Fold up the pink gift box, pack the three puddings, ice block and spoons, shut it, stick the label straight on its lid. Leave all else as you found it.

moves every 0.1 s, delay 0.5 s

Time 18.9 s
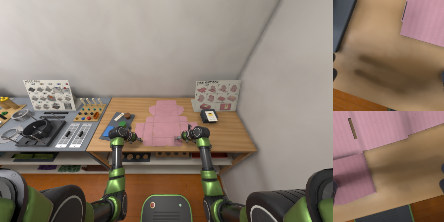C548 R539695350510597523598494482126t500424645i512574647m488574647e557657250 L434700350479596521597518517126t500578645i512426647m488426647e445657251 E500548

hold
hold
hold
Rt500501501
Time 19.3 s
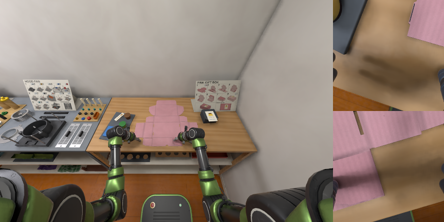C548 R536699351512597523598492482126t500425646i512574647m488574647e557657250 L430699350479595521597518517126t500574646i512426647m488426647e445656252 E500548

Rt500502501
L500500500
Rt500505502
Rt500505502 L500501500
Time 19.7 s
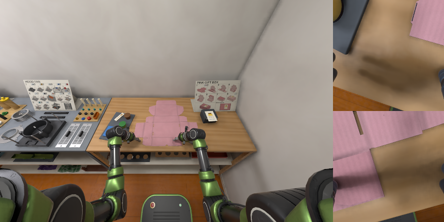C548 R536700351509597524598495482126t500424645i512574647m488574647e557657250 L430699350479595521597518517126t500575646i512426647m488426647e444656253 E500548

Rt500506502
hold
Rt500507503
Rt500507503
Rt500508503
hold
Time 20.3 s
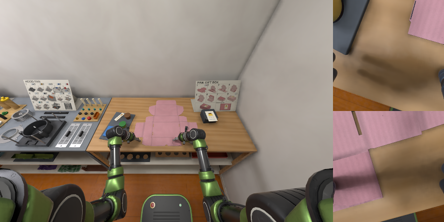C548 R536700351509597524598496482126t500422644i512574647m488574647e557657250 L430699350479595521597518517126t500575646i512426647m488426647e445656253 E500548

L500500500
Rt500508504 L502502501500499500500
Rt500509504 L504503502
L507503502
L508503501t500501500
Rt500510504 L509502500
L508502499
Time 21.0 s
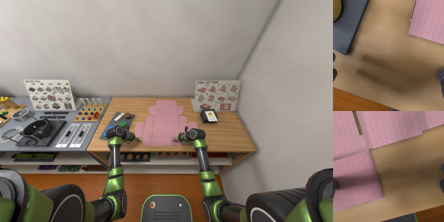C548 R536700351509597524598496482126t500423644i512574647m488574647e557657250 L430700350479595521597518518126t500575646i512426647m488426647e445656253 E500548

Rt500510504 L507502499t500501499
Rt500510504 L506502500
Rt500511504 L505502500
L504502499
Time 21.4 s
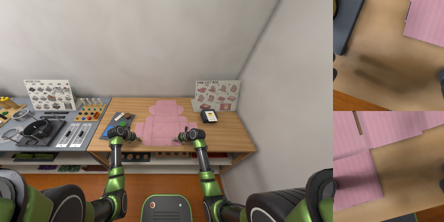C548 R536700351509597524598496482126t500423645i512574647m488574647e557657250 L432700351479596521597517518126t500575646i512426647m488426647e445656253 E500548

L503500499t500504498
L503497499t500505498
L502495499500500500500t500506498
L502492499500500498500t500507497
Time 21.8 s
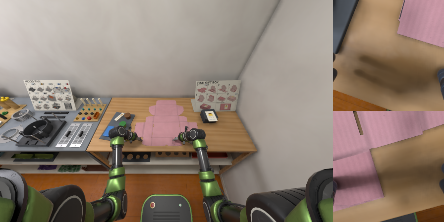C548 R536700351509597524598496482126t500424645i512574647m488574647e557657250 L434700351479596521597517519126t500573646i512426647m488426647e445656253 E500548

L501492499501500496500t500508497
Rt500511504 L501492499501501493500
L502493499502501491500t500509496
L505494499502501489500
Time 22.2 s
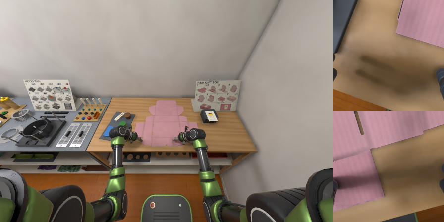C548 R535700351508597524598496483126t500425645i512574647m488574647e557657250 L435700351479596521597517519126t500571647i512426647m488426647e446656252 E500548

L509495499502500489500t500509496
L514495499502500490500t500510495
L521494499t500512495
Rt500510504 L527493500t500510495
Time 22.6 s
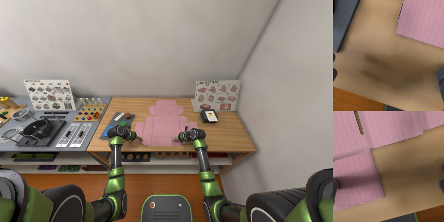C548 R536700351508597524598496483126t500425645i512574647m488574647e558657250 L434697351484596522597512519126t500572647i512426647m488426647e445656253 E500548

L530491500500501500500t500505497
L532490500t500501499
L533491500499500501500t500499500
L534494500t500497501
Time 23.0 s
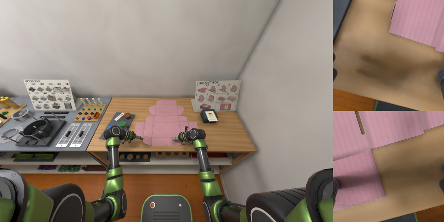C548 R536700351508597524598496482126t500425646i512574647m488574647e558657250 L437696351495597524598500519126t500576645i512426647m488426647e445656252 E500548

L535498500500500501500t500497502
L534502500500500502500t500497502
L532507499500500503500
L529512500499500505500t500499501
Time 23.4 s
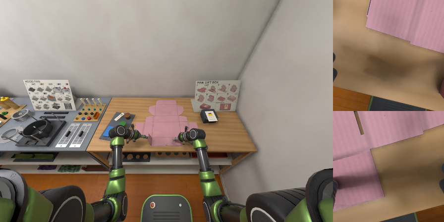C548 R535700351508597524598496483126t500425645i512574647m488574647e557657250 L447693351496597524598500519126t500582642i512426647m488426647e446657251 E500548

L525515500499500505500t500499500
L520516500499501505500
L514517500
L508517500500500502500
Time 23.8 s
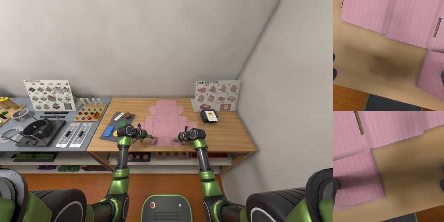C548 R535700351508597524598496483126t500425646i512574647m488574647e557657250 L458692351493597524598502519126t500577645i512426647m488426647e447657251 E500548

L504514500
L501512499
L500512499t500501500
hold
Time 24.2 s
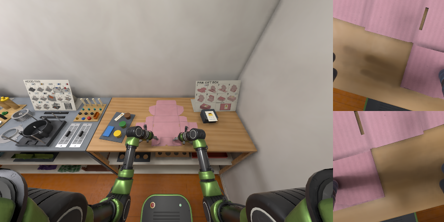C548 R535700351508597524598496483126t500425646i512574647m488574647e557657250 L466697351488597522598508519126t500575645i512426647m488426647e448657251 E500548

Rt500510503
hold
hold
R503504501498499495500 L501504500
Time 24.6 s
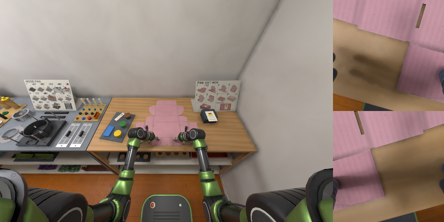C548 R536700352509597524598496482126t500425646i512574647m488574647e558657250 L468700352489597524598506519126t500575645i512426647m488426647e449657251 E500548

R504499503 L501499500
R505491504498498495500 L500491500
R506483503 L499482500
R508472500t500504502 L495471500
R511463498t500499500 L490463498
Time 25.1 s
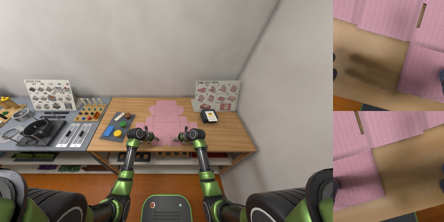C548 R536700352509597524598496482126t500425645i512574647m488574647e558657250 L467700352491597524598504519126t500575645i512426647m488426647e449657250 E500548

R516456498500500498500t500494498 L482457497500500502500
R521454500t500492497 L477455500500500503500
R525464508499500497500t500493497 L472463509499500503500
R528476516499501497500t500495498 L469474520499499503500
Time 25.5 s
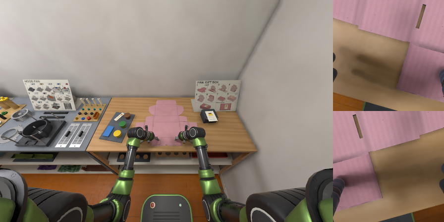C548 R536697352511597523598493484123t500434648i512574647m488574647e557657251 L467698351488597522598507519126t500575645i512426647m488426647e448657250 E500548

R532485527499502497500 L465484532498496503500
R534489534499504497500 L463490540499491503500
R534493541499509497500 L467495543499485503500
R531498544499514497500 L473500541499481502500
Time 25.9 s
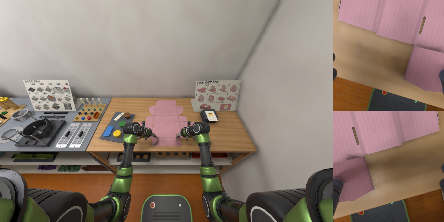C548 R541684352513596523598491484126t500430647i512574647m488574647e557656254 L462685351486596523598510519126t500575645i512426647m488426647e448656253 E500548

R525503544499517498500 L481503537499478502500
R521506542499519499500 L485506533499477501500
R517508540499520499500 L488506532500477501500
R516509540499521499500 L489507531500477501500
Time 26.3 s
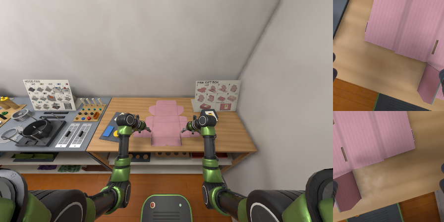C548 R551677359516596522598488482126t500425645i512574647m488574647e558654264 L451677360482596520597513522126t500575645i512426647m488426647e447654264 E500548

R515511541499520499500 L489509532499477501500
R515515542498519500500 L489513533498477500500
R513524539495516502500 L489521535496479497500
R511531535493512505500 L489529535494482494500
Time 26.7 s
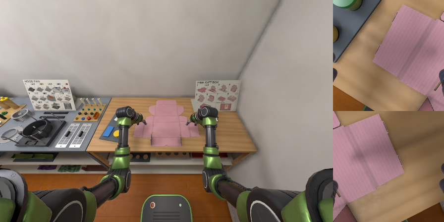C548 R561678374522596516593485466126t500425645i512574647m488574647e560650277 L443678372476596513588516544126t500575645i512426647m488426647e445650275 E500548

R507532526493508506500 L491532529493488493500
R504527518494504506500 L494530520494493493500
R501517509 L497520510496498495500
R500508502499501502500
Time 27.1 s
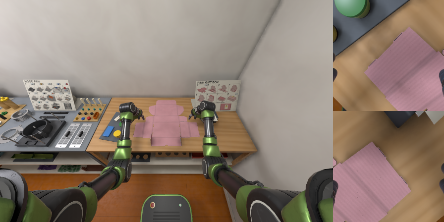C548 R566682388525596508582483445126t500425645i512574647m488574647e561644289 L439681383473596505573517566126t500575645i512426647m488426647e445646285 E500548

hold
R500500498 L500499499501500499500
R500499499
L500500499
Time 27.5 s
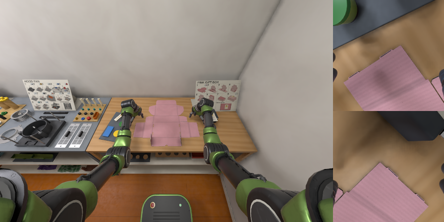C548 R569692398520598497576482437126t500425645i512574647m488574647e563634301 L436692393480598493562519576126t500575645i512426647m488426647e443637297 E500548

L500500499
hold
hold
L500498498
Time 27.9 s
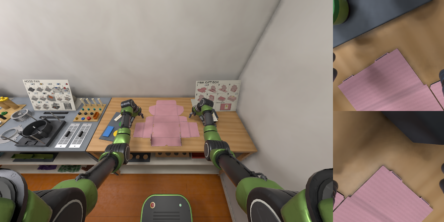C548 R569694399519598496576483437126t500425645i512574647m488574647e564633304 L435694395483598491562518576126t500575645i512426647m488426647e442636300 E500548

R499499498
hold
L500499498
hold
hold
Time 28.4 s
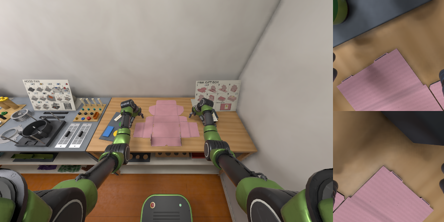C548 R569694399519598496576483437126t500425645i512574647m488574647e564633303 L435694395483598491562517576126t500575645i512426647m488426647e442636299 E500548

hold
R497506496500505500500 L501506499
R493513494500510500500 L503512499
R491518492499514500500 L504517499
R491516492500513500500 L504517499
R492510494500509500500 L505512499
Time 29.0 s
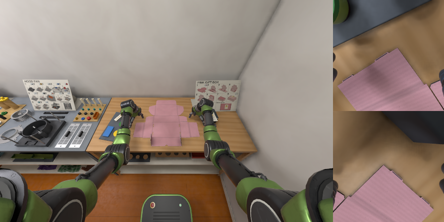C548 R569694399519598496576483437126t500425645i512574647m488574647e564633303 L435694394483598491562517576126t500575645i512426647m488426647e442636299 E500548

R493505496 L506506499
R494501498500502500500 L506501499
R494500499 L506501499
R494500499 L505501499
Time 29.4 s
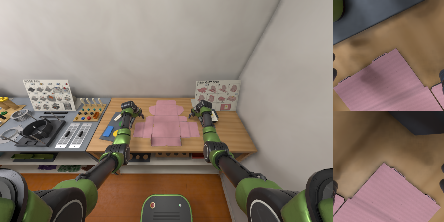C548 R567698397518598493570483431126t500425645i512574647m488574647e563634302 L436697394483598491562518576126t500575645i512426647m488426647e442636299 E500548

R494500499 L504500499
R495500499
R495500498
R496498498
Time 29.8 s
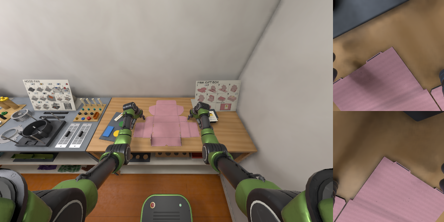C548 R565700396517598492564483425126t500425645i512574647m488574647e561635301 L438700395483598492562517576126t500575645i512426647m488426647e443636300 E500548

R497496498t500497499
R497493498500499502500
R498491498501499503500t500495498 Lt500502499
R498491498502499505500 Lt500503499
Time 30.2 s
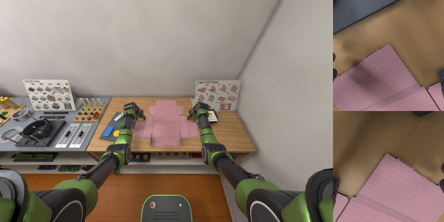C548 R563700396517598492563483425126t500427646i512574647m488574647e561635301 L439700395483598492562517577126t500574646i512426647m488426647e443636299 E500548

R499491498503499507500t500493497
R498493498504499510500
R496494498505499511500t500492497
R492495498505499511500 L502501498t500504498
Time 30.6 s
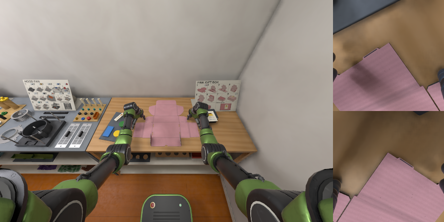C548 R563699396517598492563483424126t500428647i512574647m488574647e560636301 L439700395483598492562517577126t500574646i512426647m488426647e443636299 E500548

R487494498505499510500t500492497
R479493498504499506500t500492496
R472493497503498502500 Lt500506497
R466493499504494496500t500492495
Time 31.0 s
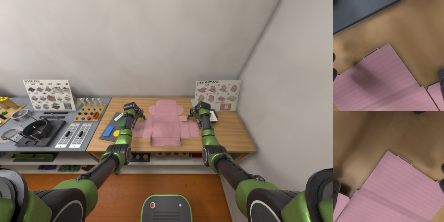C548 R563697396511599495564489424126t500428647i512574647m488574647e562637299 L439700395483598492561517577126t500574646i512426647m488426647e443636299 E500548

R464495499505489491500t500491495 Lt500510496
R467500499505487488500 Lt500513495
R471507500504487488500 Lt500514494
R478512501502488487500 Lt500514494
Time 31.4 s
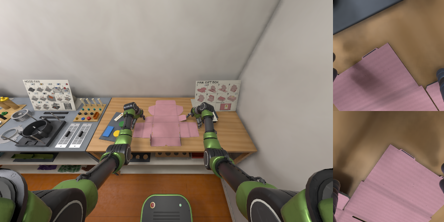C548 R560694396500600501563501422126t500427647i512574647m488574647e563640295 L438700395483598492561517578126t500572647i512426647m488426647e443636300 E500548

R483511503502490488500t500506504 Lt500513494
R483509503500489490500t500513508
R480508504498488492500t500517510 Lt500503498
R479510504496487493500t500519510 Lt500499500
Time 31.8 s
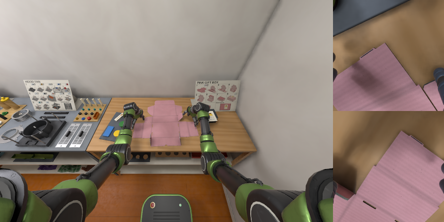C548 R551688398505599513567506426126t500421643i512574647m488574647e559643293 L438700396482598492560517578126t500569648i512426647m488426647e443636301 E500548

R477511506496487493500t500516507 L499498498t500497502
R480513506497489494500t500510504 L497496498t500496503
R482516504497492495500 L494494498t500495503
R489516502498495496500t500501500 L491494499t500494503
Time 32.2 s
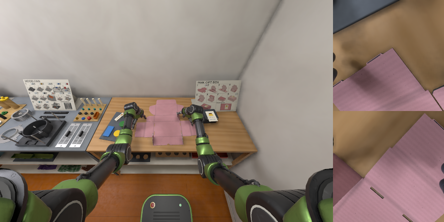C548 R544690398512597520576504435126t500410637i512574647m488574647e556644289 L440701395483598492562517577126t500583642i512426647m488426647e444636300 E500548

R493515500t500498499 L490495499
R497513499t500497499 L492498499t500497501
R500512498t500497499 L495500499
R501512498t500495498
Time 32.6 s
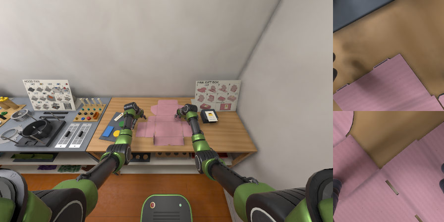C548 R537694400517597518585495447126t500430648i512574647m488574647e552640294 L439700395483598492562517576126t500582643i512426647m488426647e443636299 E500548

Rt500494498 L499502501
Rt500494498
Rt500494498
Rt500496498
